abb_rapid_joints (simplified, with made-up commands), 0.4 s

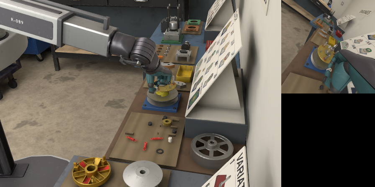R joints 18 77 135 38 -73 -88, 664 -78 108, -1 -1 -100, 50 87 -1, 0, tips 17 37 104, 19 57 104, 7 31 73, -8 28 67, -17 31 57. Torso joints 702. Base. Camera 625 -1052 660, -2 87 -50, 100 0 -4
MoveAbsJ [17.5,77.5,135.5,37.6,-72.7,-87.6], v10, fine, tool0;
g_MoveTo 0.0;
Set_thumb [17.5,36.6,103.9];
Set_index [19.1,57.3,103.8];
Set_middle [6.6,31.4,72.9];
Set_ring [-8.4,28.1,66.5];
Set_little [-16.9,30.8,57.2];
Set_torso [702.2];
Set_base [0.0,0.0,0.0];

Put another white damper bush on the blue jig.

MoveAbsJ [10.4,77.5,128.6,33.3,-54.9,-61.4], v200, fine, tool0;
Set_thumb [17.7,40.8,100.7];
Set_index [20.1,51.8,101.0];
Set_middle [6.6,32.6,70.1];
Set_ring [-8.4,29.2,62.8];
Set_little [-16.5,31.0,57.6];
